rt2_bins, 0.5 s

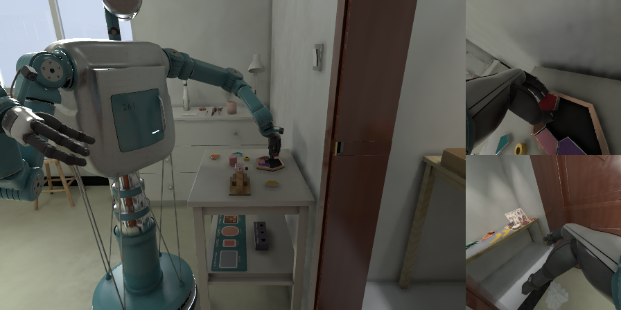R 423 -366 330, 54 66 -53, 80 -60 6, 96, tips 15 -12 123, 21 106 124, 4 106 125. L 413 496 39, 1 0 -100, 7 -100 0, 35, tips 14 -20 124, 24 -72 125, 6 -70 125. Base. Camera 917 -629 485, -51 79 -34, 84 54 -2

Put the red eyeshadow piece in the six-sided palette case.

0 128 128 128 128 128 128 0 128 128 128 128 128 128 128 128 128 128 129 124 128 128 130 200 128 128 128 128 128 128 128 128 128 128 128 128
